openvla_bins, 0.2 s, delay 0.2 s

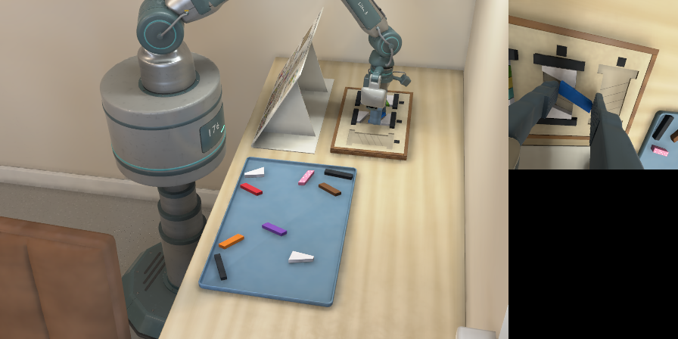R 360 -148 1995, -1 84 54, -35 50 -79, 54. Base. Camera 1992, -5 -78 -63

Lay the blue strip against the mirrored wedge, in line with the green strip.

130 127 132 128 126 126 150 128 128 128
